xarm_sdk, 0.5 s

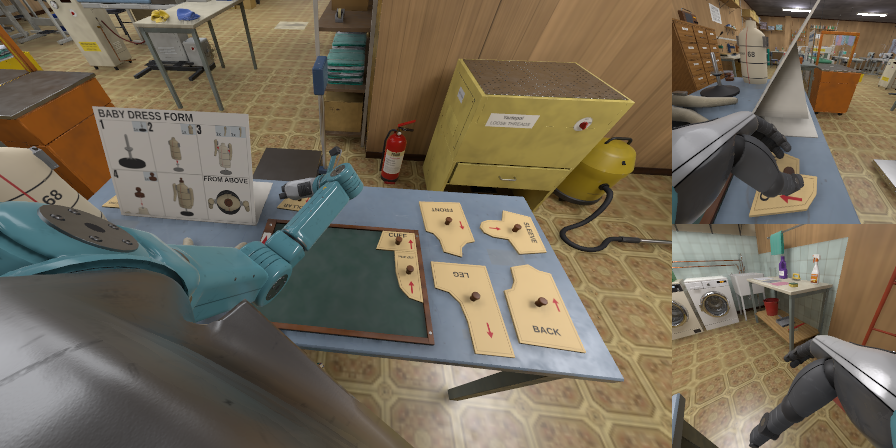R 294 -311 89, 64 -18 -75, -33 -94 -6, 96, tips 15 -12 123, 21 106 124, 4 106 125. L 497 480 50, 42 55 -73, 79 -61 0, 36, tips 15 -21 125, 21 -72 125, 4 -72 125. Base. Head 38 50. Camera 126 47 566, 50 39 -77, 61 -79 0
right.set_servo_cartesian([293.8, -311.4, 88.7, -175.6, -41.3, -22.3])
right.set_gripper_position(850)
right.move_thumb(15.0, -12.0, 123.1)
right.move_index(21.2, 105.6, 124.3)
right.move_middle(4.0, 106.3, 125.3)
left.set_servo_cartesian([497.3, 480.4, 50.4, -179.9, -43.4, 52.6])
left.set_gripper_position(320)
left.move_thumb(14.7, -21.1, 124.6)
left.move_index(21.5, -72.4, 125.3)
left.move_middle(4.5, -72.1, 125.5)
base.move(0.0, 0.0, 0.0)
head.move(37.7, 50.4)

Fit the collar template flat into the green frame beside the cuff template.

left.set_servo_cartesian([497.5, 480.4, 31.8, -179.8, -42.9, 51.9])
left.set_gripper_position(206)
left.move_thumb(14.8, -28.9, 124.6)
left.move_index(21.4, -65.7, 125.3)
left.move_middle(4.5, -64.5, 125.5)
base.move(0.0, -0.1, 0.0)
